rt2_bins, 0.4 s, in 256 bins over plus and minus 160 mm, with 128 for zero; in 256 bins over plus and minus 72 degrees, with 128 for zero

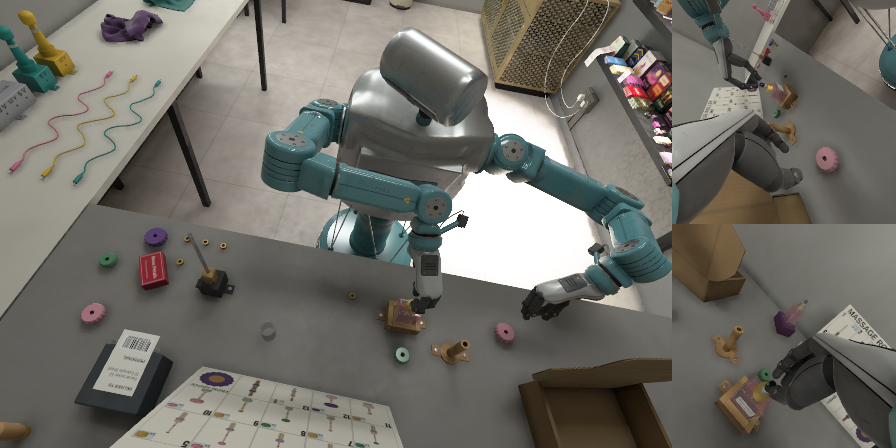R 535 48 147, 4 3 -100, 98 17 4, 10, tips 15 34 124, 24 59 126, 5 59 126. L 513 329 127, 30 7 -95, -17 99 2, 17, tips 15 -24 124, 15 -69 125, 7 -43 74. Base. Camera 840 -156 806, -57 0 -82, -16 98 10

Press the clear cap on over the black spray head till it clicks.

0 148 61 132 127 107 154 109 128 109 128 129 146 128 129 147 128 128 128 128 128 128 128 209 128 128 128 128 128 128 128 128 128 128 128 128
